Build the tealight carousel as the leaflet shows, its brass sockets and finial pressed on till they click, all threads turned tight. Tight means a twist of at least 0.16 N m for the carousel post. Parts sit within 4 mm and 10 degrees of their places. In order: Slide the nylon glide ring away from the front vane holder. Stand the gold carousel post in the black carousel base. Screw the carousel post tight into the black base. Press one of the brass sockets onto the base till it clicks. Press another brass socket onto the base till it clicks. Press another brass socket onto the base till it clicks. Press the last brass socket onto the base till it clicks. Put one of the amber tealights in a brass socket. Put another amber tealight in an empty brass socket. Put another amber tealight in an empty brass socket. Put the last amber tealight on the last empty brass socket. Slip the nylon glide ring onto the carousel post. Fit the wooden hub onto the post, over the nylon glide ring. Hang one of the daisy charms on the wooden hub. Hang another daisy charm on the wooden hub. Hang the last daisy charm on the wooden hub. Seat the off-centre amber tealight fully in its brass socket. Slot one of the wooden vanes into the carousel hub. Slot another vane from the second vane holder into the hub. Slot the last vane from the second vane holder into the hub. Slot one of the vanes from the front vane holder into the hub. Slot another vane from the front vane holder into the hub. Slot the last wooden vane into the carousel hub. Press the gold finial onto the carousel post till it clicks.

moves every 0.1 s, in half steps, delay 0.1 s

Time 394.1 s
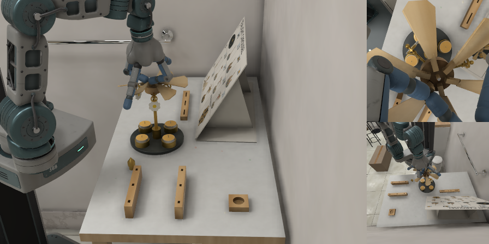C531 R472650553505599510591500459000t500490626i626500636m500509626r372500635e413575501

R500512500
R500512500
R500510500
hold
hold
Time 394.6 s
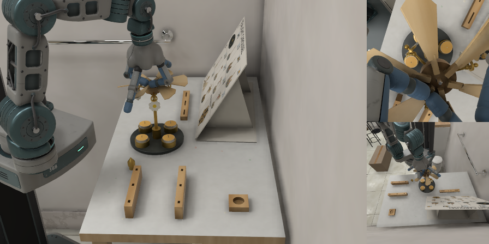C531 R472653553505599510591500459000t500490626i626500636m500509626r372500635e414575502

hold
hold
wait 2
Rt500507494i501500498m500489489
Rt500502498i500500499m500496497
Rt500499500i500500501m500501500
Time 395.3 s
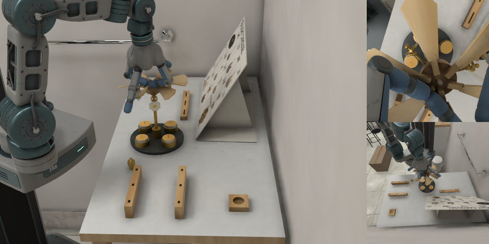C531 R472653553505599510591500459000t500490626i627500636m500509626r372500635e414575502

Rt500497500m500503500
Rt500495500m500505500
hold
Rt500496501m500504501
Rt500497501m500504501
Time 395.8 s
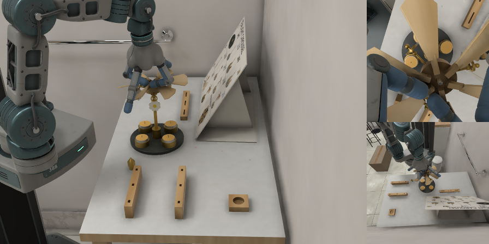C531 R472653553505599510591500459007t500487625i626500636m500513625r372500635e414575502

R500498500
R500484500494500504500t500498501
R500470502488500506500m500502501
R502460502486500508500t500500501m500500501r501500501
R500456502488502506500i499500501r502500502
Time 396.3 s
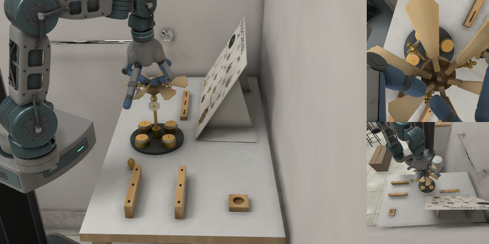C531 R472649553503600506591500459013t500484626i626500636m500516626r372500635e415575503

R500456500492500504500t500500501i498500502m500500501r503500503
R500462502
R500478500
hold
hold
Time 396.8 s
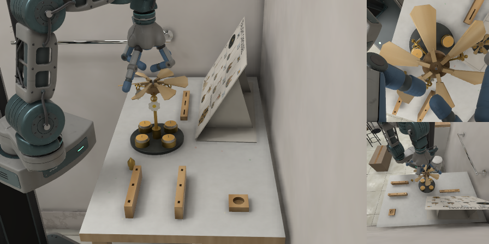C531 R472640553500600500591500459013t500484627i624500638m500516627r375500637e418575505

hold
Rt500498504i498500501m500502504r502500501
Rt500483520i491500507m500517520r509500507
Rt500458531i481500514m500546532r519500514
Rt500433526i474500517m500564528r526500517
Rt500440511i477500514m500560514r524500514
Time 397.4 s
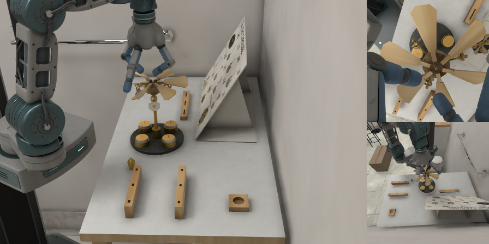C531 R472640553500600500591500459043t500468647i617500644m500530645r383500643e418575505

hold
Rt500485497m500521496
Ri497500501
hold
R514496490t500512500i487500500m500489499r512500500
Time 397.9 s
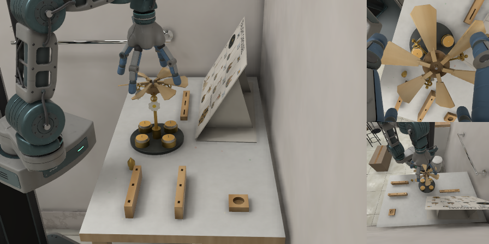C531 R472640553500600500591500459160t500407657i594500657m500591658r406500657e418575505

R541488471m500488500r512500500
R563484451t500511500i489500500m500488500r512500500
R575482435t500510499i490500499m500489499r511500499e532514497
R574482421500502498500t500511500i489500500m500489500r511500500e532514489
R564486411t500511500i489500500m500488500r511500500e526512483
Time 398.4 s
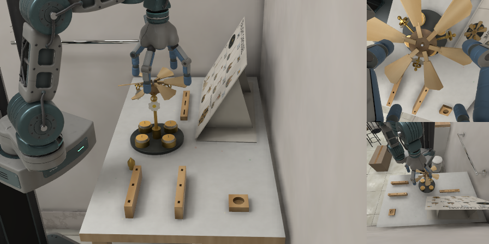C531 R483637544499600500591501459139t500421658i580500658m500579658r420500658e423576505

R550490403t500512500i489500500m500488500r512500500e517514474
R536498397t500512500i489500500m500488500r512500500e507510468
R520508392500502500500t500511500i489500500m500488500r512500500e495498468
R500518394t500512500i489500500m500488500r512500500e479492468
R480536408500502500500t500512500i489500500m500488500r512500500
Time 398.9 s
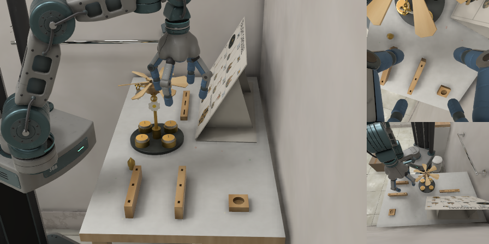C531 R495636518500600500591500458103t500439658i564500658m500562658r437500658e426578499

R457552425t500512500i489500500m500488500r512500500
R441566453t500512500i488500500m500488500r512500500
R432576483t500512500i488500500m500488500r512500500
R430580509500502500500t500512500i487500500m500488500r512500500
R429578527t500512500i487500500m500488500r513500500
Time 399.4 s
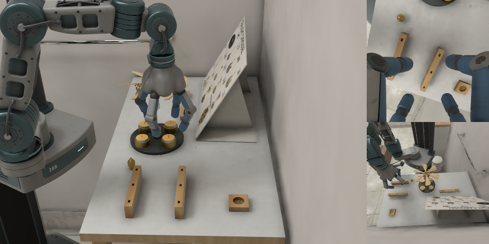C531 R484651501500600500590500457068t500457658i548500658m500545658r454500658e413576492

R431576541500502500500t500506500i487500500m500489500r512500500
R435574549500502500500t500505500i494500500m500494500r506500500
R439572553i494500500m500496500r505500500
R441570557t500504498i495500498m500496498r504500498
R449560551t500501500i497500500m500499500r502500500
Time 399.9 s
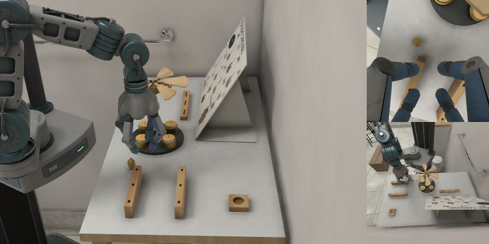C531 R467671512500600500590500456044t500469658i534500658m500532658r468500658e404575493

R461544539i498500500
R478526524
R490510510
hold
hold
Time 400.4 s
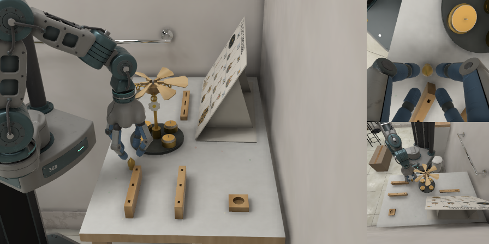C531 R458681521500600500590500456042t500470658i530500658m500531658r470500658e404575495

hold
R502528498
R502554498
R502556498e528516517
R500542500
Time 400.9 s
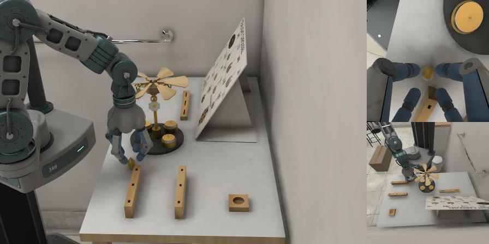C531 R458687520500600500590500456042t500470658i530500658m500531658r470500658e408576496

R498522500
hold
R500500500
hold
hold
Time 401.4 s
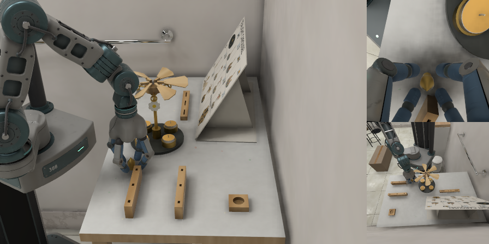C531 R458693520500600500590500456042t500470658i530500658m500531658r470500658e410578498

Rt500506500i495500500m500495500r505500500
hold
Rt500506500i494500500m500495500r506500500
Rt500506500i494500500m500495500r506500500
Rt500506500i494500500m500495500r506500500
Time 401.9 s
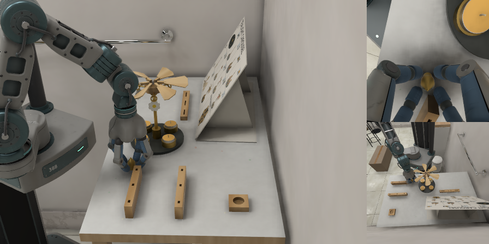C531 R458693520500600500590500456031t500476658i525500658m500526658r475500658e410578498

Rt500506500i494500500m500495500r506500500
Rt500506500i494500500m500495500r506500500
Rt500506500i494500500m500495500r506500500
Rt500501500i499500500m500497500r501500500
Rt500511494i483500491m500483492r517500491
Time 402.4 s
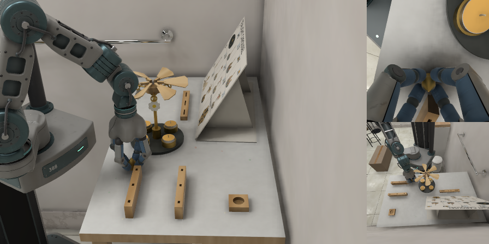C531 R458692520500600500590500456019t500483659i519500659m500521658r481500659e410578498

Rt500521486i469500479m500468479r532500479
Rt500529480i459500468m500459468r541500468
Rt500527481
Rt500526482
Ri461500470
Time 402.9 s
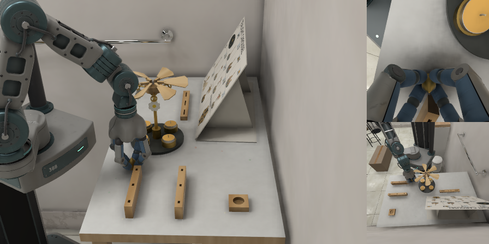C531 R458693520500600500590500456014t500485656i517500657m500519657r483500657e410578498

Rt500526483
R500482500
R500454500
R500438498
R502442496
R512450484
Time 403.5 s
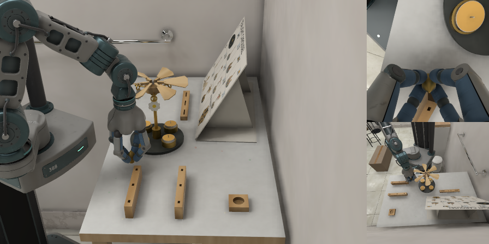C531 R458685520500600500590500456014t500485656i517500657m500519657r483500657e405576496

R525454466
R539448455
R551438453
R559426471
R558420495
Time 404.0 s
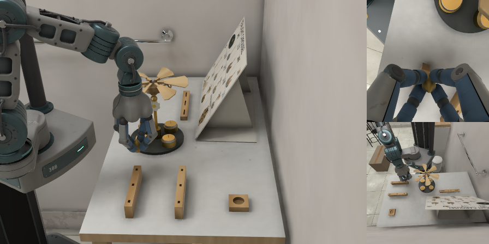C531 R466670512500600501590500456014t500485656i517500657m500519657r483500657e403575492

R554418523
R545422547
R535428569
R522436582
R514446590
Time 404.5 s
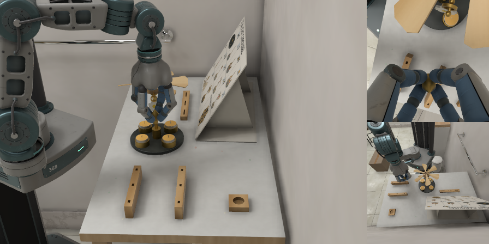C531 R478650518500600500590500456014t500485656i517500657m500519657r483500657e410575495

R506454596
R498460600
R488466602
R480476596
R474490586t500525484i461501470m500459468
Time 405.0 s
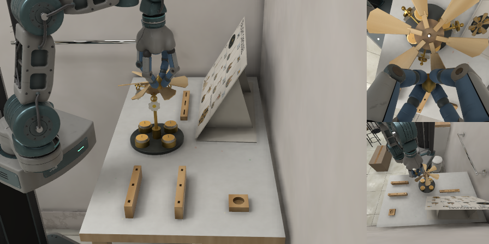C531 R479637543500600500590500456014t500485656i517500657m500519657r483500657e419575503

R477504564
R483518536
R492522512
R498512502
hold
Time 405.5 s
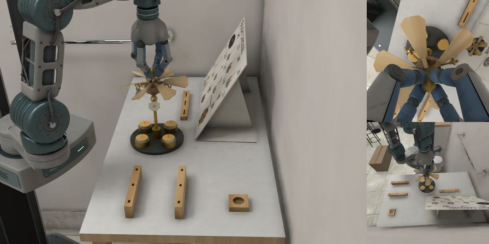C531 R474639557500600500590500456014t500485656i517500657m500519657r483500657e421575509

hold
hold
hold
R500502498
R500506498
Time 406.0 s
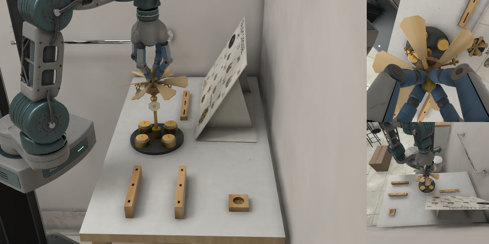C531 R474639557500600500590500456014t500485656i517500657m500519657r483500657e421575508

R500510500
R500510500
R500512500
R498516500
R498520500
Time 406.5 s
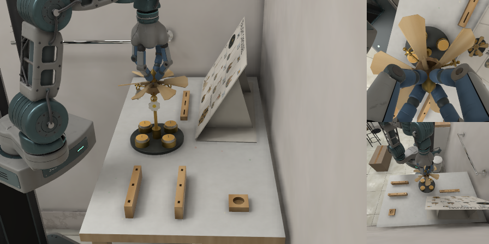C531 R474641557500600501590500456014t500485656i517500657m500519657r483500657e421575508

R500524500t500526483m500460470
R502500500
hold
R500502500500500500500
hold
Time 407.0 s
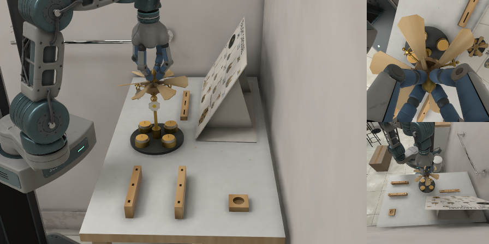C531 R474641557500600500590500456014t500485656i517500657m500519657r483500657e421576508

hold
hold
R498496500498500502500
R498492502
hold
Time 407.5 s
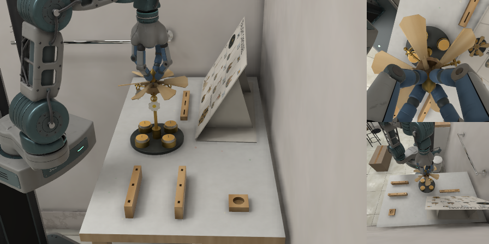C531 R474640557500600500590500456014t500485656i517500657m500519657r483500657e421575508

hold
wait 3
R502500500
R502504500
R502508500
R500510498
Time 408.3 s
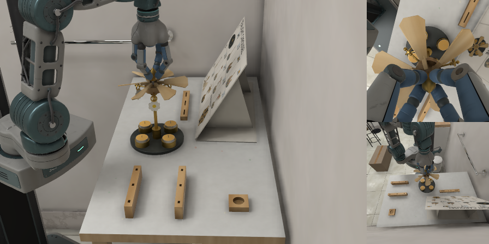C531 R474640557500600500590500456014t500485656i517500657m500519657r483500657e421576509

R500512498
R500514500
R500520500498500500500
R500524500
R502500500500500500500
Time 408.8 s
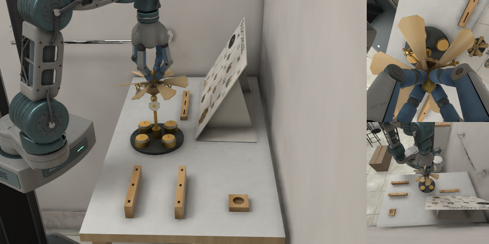C531 R474641557501600500590500456014t500485656i517500657m500519657r483500657e421575509

R502500500
R500502500
hold
hold
hold
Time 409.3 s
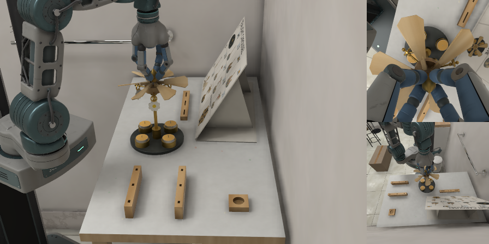C531 R474641557501600500590499456014t500485656i517500657m500519657r483500657e421575508

R496496498498500502500
R496494498
R498494498
hold
hold
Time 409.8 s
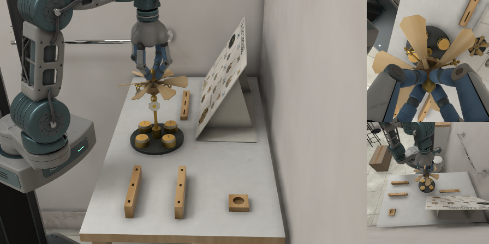C531 R474640557500600499590500456014t500485656i517500657m500519657r483500657e421575509

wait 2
R500502502
R502504502
R502508502
R500510500
R498510500
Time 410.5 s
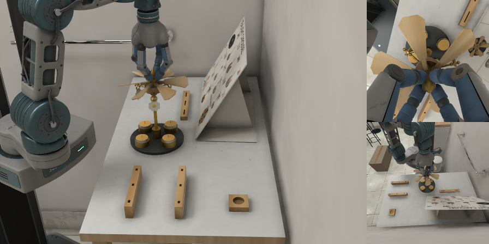C531 R474641557500600499590500456014t500485656i517500657m500519657r483500657e421575509

R500516500
R500520498500498502500
R500524498
R500500500500500500500
hold
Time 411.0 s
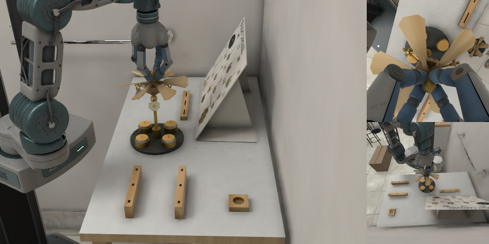C531 R474641557500600500590500456014t500485656i517500657m500519657r483500657e421575508

hold
hold
hold
hold
R498498498498500502500
R498494498
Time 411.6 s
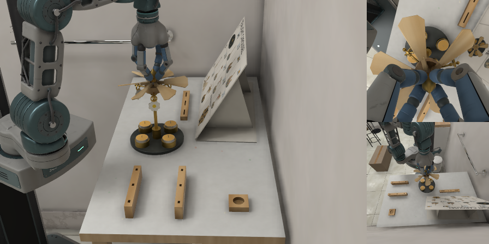C531 R474641557500600500590500456014t500485656i517500657m500519657r483500657e421575508

R500494498
hold
R500498500
hold
R500500500500500502500
R500500500
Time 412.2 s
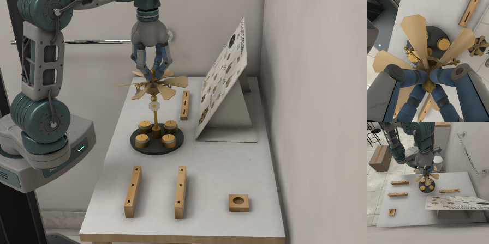C531 R474640557500600499590500456014t500485656i517500657m500519657r483500657e421575509

hold
hold
R500500500500500498500
R500502500502500498500
R500504502502500498500
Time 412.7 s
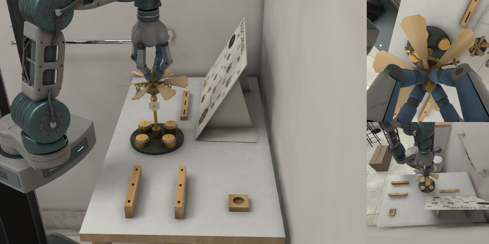C531 R474640557499600499590500456014t500485656i517500657m500519657r483500657e421575509

R502508500
R500510500
R500512500
R500516500
R500522500
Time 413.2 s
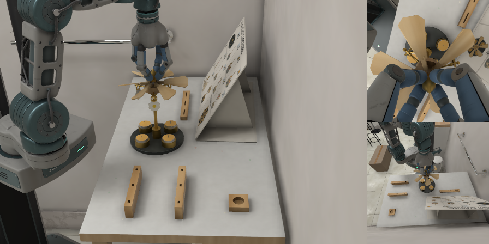C531 R474641557500600501590500456014t500485656i517500657m500519657r483500657e421575508

R500526500
R500500500
hold
R502502500500500500500
hold
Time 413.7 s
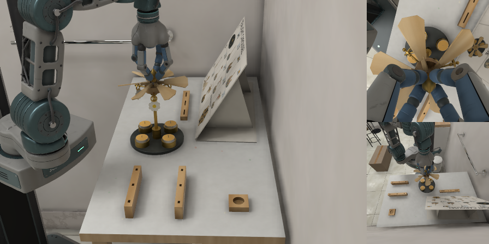C531 R474641557500600500590500456014t500485656i517500657m500519657r483500657e421575508

hold
hold
R498496498498500502500
R498492498
hold
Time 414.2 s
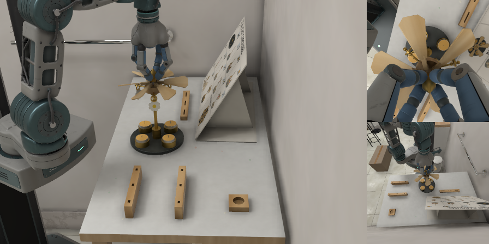C531 R474640557500600500590500456014t500485656i517500657m500519657r483500657e421575508

hold
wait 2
R498500502
R498502502
R498508502
R498512500
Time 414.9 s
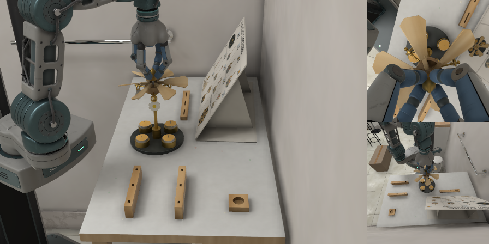C531 R474640557500600500590500456014t500485656i517500657m500519657r483500657e421575509

R500512500
R500510500
R500512500
R500512500
R500514500
